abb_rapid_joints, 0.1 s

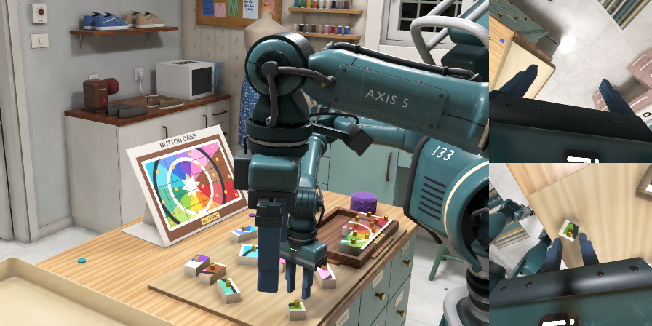R joints 89 30 -112 116 -101 71 30, 357 -92 938, -1 -1 -100, 84 -55 0, 30. L joints -4 122 18 91 123 -101 11, 372 452 1290, 0 0 -100, 0 100 0, 110. Torso joints 488. Base. Camera 328 1016 1569, 13 -95 -30, -99 -15 2
T_ROB_R: MoveAbsJ [89.1,30.3,-112.1,115.8,-100.5,70.9,30.5], vmax, fine, tool0;
T_ROB_R: g_MoveTo 30.5;
T_ROB_L: MoveAbsJ [-4.2,122.0,18.4,90.9,122.7,-100.9,10.7], vmax, fine, tool0;
T_ROB_L: g_MoveTo 110.0;
Set_torso [488.0];
Set_base [0.0,0.0,0.0];

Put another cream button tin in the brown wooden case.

T_ROB_R: MoveAbsJ [88.8,29.9,-112.1,115.5,-101.1,70.7,30.8], vmax, fine, tool0;
Set_base [-0.1,-0.1,0.0];
